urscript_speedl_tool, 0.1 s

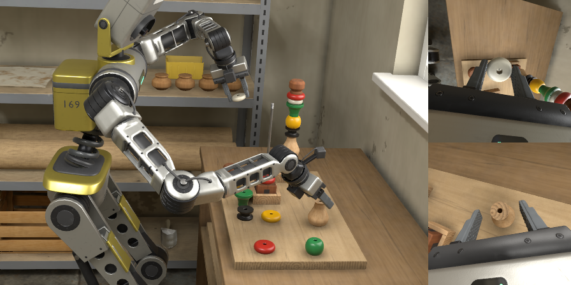R 329 813 1647, 58 71 41, 58 0 -82, 70. L 110 651 2028, 35 91 24, 94 -34 -8, 44. Base. Camera 921, 2 37 93, 100 -5 0

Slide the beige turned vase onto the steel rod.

speedl(in_tool([-0.085, 0.002, 0.119, 0.00, 0.00, 0.00]), a=5) # right
rq_move(92) # right
speedl(in_tool([0.000, 0.000, 0.000, 0.00, 0.00, 0.00]), a=5) # left
rq_move(175) # left
set_base([0.000, 0.000, 0.00])
